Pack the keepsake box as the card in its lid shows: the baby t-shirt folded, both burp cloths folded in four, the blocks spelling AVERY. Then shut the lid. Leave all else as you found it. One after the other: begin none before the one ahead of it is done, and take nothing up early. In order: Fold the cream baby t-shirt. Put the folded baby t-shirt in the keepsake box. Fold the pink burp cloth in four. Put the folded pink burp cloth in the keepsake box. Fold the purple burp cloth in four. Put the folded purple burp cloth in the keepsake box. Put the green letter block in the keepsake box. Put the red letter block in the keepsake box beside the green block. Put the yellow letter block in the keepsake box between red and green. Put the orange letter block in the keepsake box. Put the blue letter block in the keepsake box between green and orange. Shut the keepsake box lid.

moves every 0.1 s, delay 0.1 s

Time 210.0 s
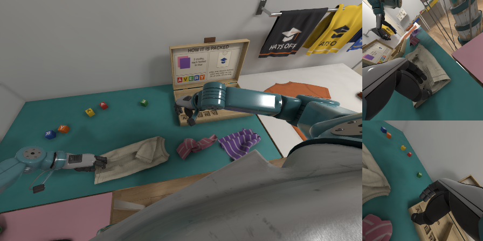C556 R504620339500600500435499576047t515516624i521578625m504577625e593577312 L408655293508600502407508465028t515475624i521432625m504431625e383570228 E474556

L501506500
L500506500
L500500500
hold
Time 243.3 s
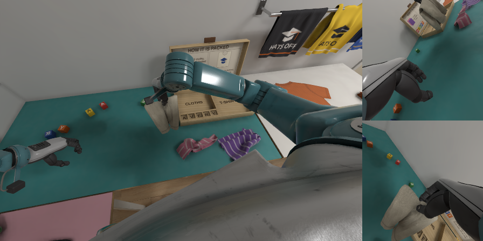C556 R483597340500600500451500587000t514540622i521555625m504556624e563576325 L397625295500600501459501409036t515478624i521428625m504428625e372543212 E474556

B500496498
B498487492
B496475485
B494463478
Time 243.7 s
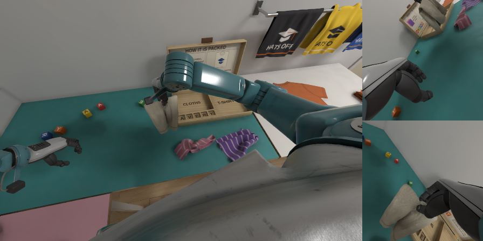C555 R483597340500600500451500587000t514540622i521555625m504556624e562576325 L398625295501600501459501409036t515478624i521428625m504428625e372543211 E474556

B492453472
B491446467
B490442465
B490440464
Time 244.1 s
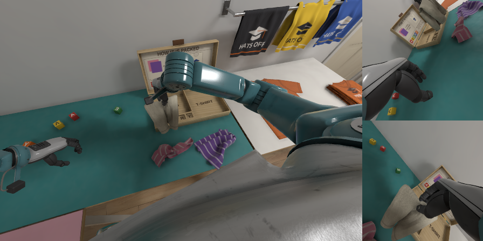C556 R483597340500600500451500587000t514540622i521555625m504556624e559576325 L398625295500600501459501409036t515478624i521428625m504428625e369543209 E474556

B490440464
B491444466
B492450470
B493459475
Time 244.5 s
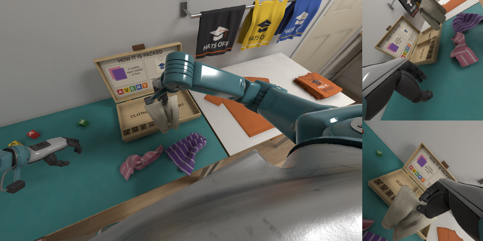C556 R483597340500600500451500587000t514540622i521555625m504555624e559576324 L397625295500600500459500409036t515478624i521428625m504428625e369543209 E474556

B495469481
B497481488
B499493495
hold
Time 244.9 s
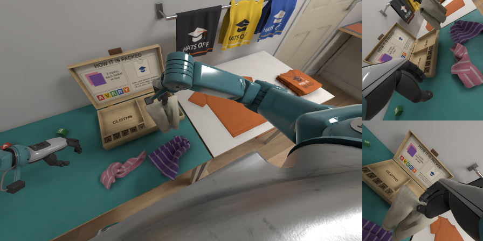C556 R483597340499600500451500587000t514540622i521555625m504555624e562576325 L397625295500600500459500409036t515478624i521428625m504428625e371543211 E474556

hold
hold
hold
hold
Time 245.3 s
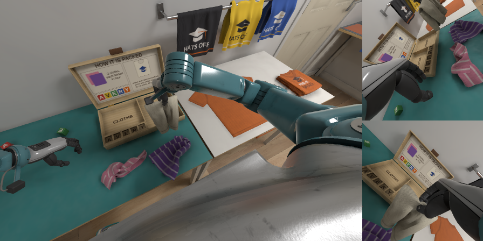C556 R483597340500600500451500587000t514540622i521555625m504555624e563576325 L397625295500600501459501409036t515478624i521428625m504428625e372543212 E474556

hold
hold
E508497
E531491
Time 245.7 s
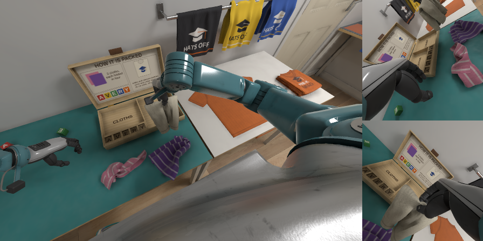C555 R483597340500600500452500587000t514540622i521555625m504555624e563576325 L398625295500600501459501409036t515478624i521428625m504428625e372543212 E474556

E558484
E573480
E567481
hold
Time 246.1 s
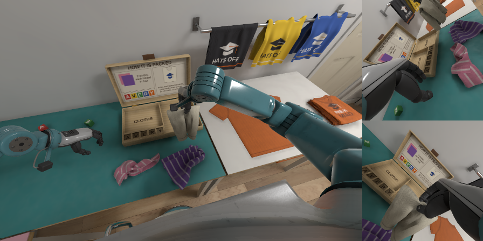C552 R509599340500600500474500596000t514540622i521555625m504555624e583577307 L415626317500600501438501421036t515478624i521428625m504428625e371544242 E487552

hold
hold
hold
hold
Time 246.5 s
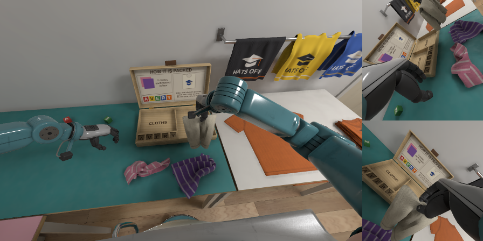C550 R520599338500600500484500599000t514540622i521555625m504555624e590577297 L424627325500600501431501428036t515478624i521428625m504428625e372545255 E493550

hold
hold
hold
hold
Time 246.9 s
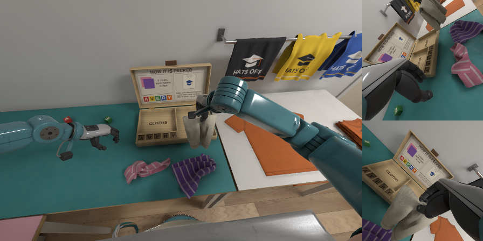C550 R520599338500600500484500599000t514540622i521555625m504555624e591577297 L424627325500600501430501428036t515478624i521428625m504428625e372545256 E493550

hold
hold
hold
hold
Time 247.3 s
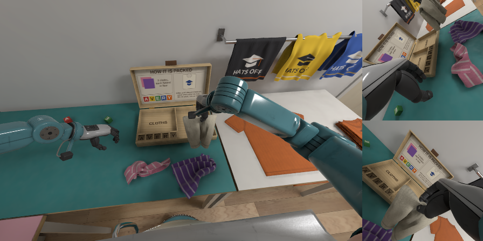C550 R520599338500600500484500599000t514540622i521555625m504555624e591577297 L424627325500600501430501428036t515478624i521428625m504428625e372545256 E493550

hold
hold
hold
hold
